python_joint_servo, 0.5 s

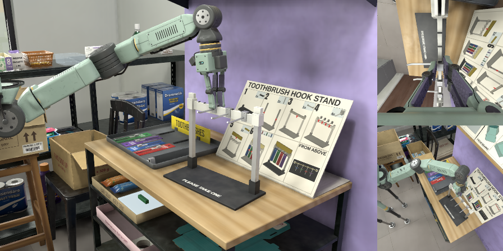R joints 4 117 88 44 70 103 -158, 788 -331 1091, 4 -13 -99, 96 28 1, 14. Torso joints 618. Base. Camera 221 -1261 1350, 44 85 -29, 89 -46 0
arm.servo_j([0.074, 2.035, 1.530, 0.763, 1.217, 1.800, -2.766])
arm.gripper.move(0.014)
torso.move(0.618)
base.move(0.000, 0.000, 0.000)

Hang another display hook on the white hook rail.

arm.servo_j([0.061, 2.030, 1.527, 0.786, 1.216, 1.787, -2.775])
arm.gripper.move(0.028)
